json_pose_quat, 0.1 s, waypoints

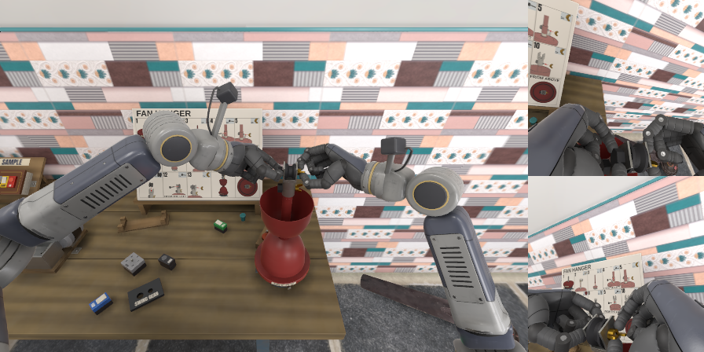R 530 -69 1088, 9 87 -48, 97 4 25, 1, tips 17 34 106, 18 59 108, 7 43 72, -10 40 64, -21 39 57. L 529 -38 1085, -14 -84 -52, -95 -2 30, 6, tips 19 -32 106, 19 -60 108, 6 -45 62, -10 -43 56, -22 -42 51. Base. Head 0 36. Camera 120 0 1380, 81 0 -59, 0 -100 0
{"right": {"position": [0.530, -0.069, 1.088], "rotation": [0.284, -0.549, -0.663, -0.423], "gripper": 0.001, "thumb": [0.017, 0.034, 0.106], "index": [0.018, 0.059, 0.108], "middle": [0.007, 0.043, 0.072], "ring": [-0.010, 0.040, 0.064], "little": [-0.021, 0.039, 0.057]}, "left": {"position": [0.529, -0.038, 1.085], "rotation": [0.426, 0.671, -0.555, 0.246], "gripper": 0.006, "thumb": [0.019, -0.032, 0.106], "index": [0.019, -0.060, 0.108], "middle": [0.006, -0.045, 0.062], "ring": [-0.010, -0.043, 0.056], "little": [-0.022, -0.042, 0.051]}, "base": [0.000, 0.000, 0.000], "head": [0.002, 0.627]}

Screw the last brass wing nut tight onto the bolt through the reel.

{"right": {"position": [0.526, -0.069, 1.086], "rotation": [0.467, -0.666, -0.538, -0.223], "gripper": 0.000, "thumb": [0.019, 0.039, 0.104], "index": [0.019, 0.051, 0.105], "middle": [0.007, 0.043, 0.070], "ring": [-0.010, 0.040, 0.061], "little": [-0.021, 0.040, 0.055]}, "left": {"position": [0.535, -0.038, 1.084], "rotation": [0.257, 0.584, -0.650, 0.413], "gripper": 0.000, "thumb": [0.020, -0.042, 0.102], "index": [0.020, -0.049, 0.102], "middle": [0.006, -0.044, 0.063]}, "head": [0.006, 0.639]}
